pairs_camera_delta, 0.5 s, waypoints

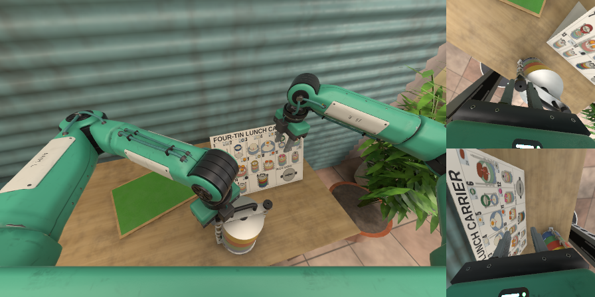R 214 -16 600, 0 67 74, 38 69 -62, 43. L -16 184 453, 0 66 75, 75 -50 44, 27. Base. Head 0 48. Camera 718, 0 -67 -74

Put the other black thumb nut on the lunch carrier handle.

R: position x=+0 y=+0 z=+0 rotation rx=+0.0 ry=+0.1 rz=-0.1 | L: position x=+0 y=+4 z=+4 rotation rx=-0.1 ry=+1.7 rz=+1.9 grip=-14 | base forward=+0 left=+0 turn_left=+0.0
